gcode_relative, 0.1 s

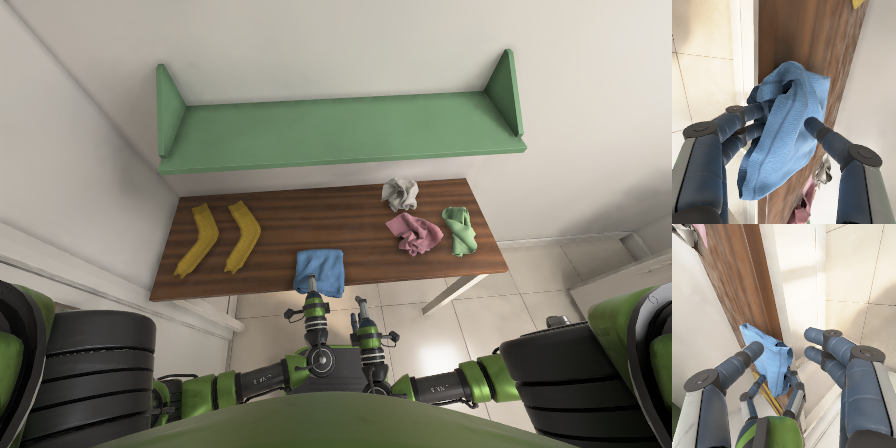R 277 -66 834, 78 15 -61, -62 3 -78, 44, tips 0 -31 145, 12 30 146, -12 30 147. L 353 76 820, 78 14 -61, 61 5 79, 44, tips 0 31 146, 12 -30 146, -12 -30 146. Base. Camera 99 0 1611, 52 0 -85, 0 -100 0

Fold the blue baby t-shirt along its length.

T2 G91 G1 X0.5 Y-0.3 Z1.6 A0.0 B0.0 C0.0 S44.1
